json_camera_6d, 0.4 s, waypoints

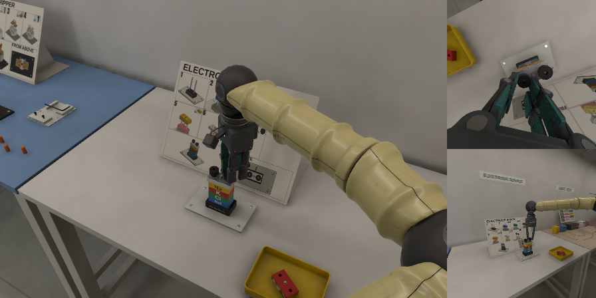R 26 51 874, -1 77 64, -39 -59 71, 23. Base. Camera 744, 1 -77 -64
{"arm": {"position": [0.026, 0.051, 0.874], "rotation": [-0.921, 0.245, -0.303, -0.390, -0.590, 0.707], "gripper": 0.023}, "base": [0.000, 0.000, 0.000]}

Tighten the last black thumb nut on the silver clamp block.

{"arm": {"position": [0.026, 0.059, 0.865], "rotation": [-0.927, -0.244, 0.285, 0.375, -0.591, 0.714], "gripper": 0.000}, "base": [0.001, 0.000, 0.000]}
